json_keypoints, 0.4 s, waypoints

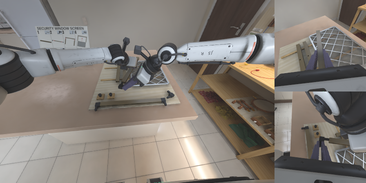R 516 22 990, 22 63 -75, 94 -34 -1, 9. L 719 -19 990, 72 -26 -65, -34 -94 0, 23. Base. Head -5 45. Camera 151 -7 1315, 70 -6 -71, -9 -100 0
{"right": {"points": [489.8, -52.9, 1079.3, 502.5, 27.2, 989.6, 529.5, 17.5, 989.4]}, "left": {"points": [633.0, 12.3, 1067.5, 711.9, -39.2, 990.1, 726.6, 1.4, 990.0]}, "base": [0.0, 0.0, 0.000], "head": [-0.087, 0.786]}

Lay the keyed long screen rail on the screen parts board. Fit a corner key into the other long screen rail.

{"right": {"points": [495.0, -54.6, 1079.9, 512.1, 24.0, 990.2, 530.9, 17.2, 990.1]}, "left": {"points": [632.8, 12.4, 1067.7, 715.6, -28.4, 990.3, 722.4, -9.4, 990.2]}, "base": [0.1, 0.0, 0.000], "head": [-0.084, 0.786]}
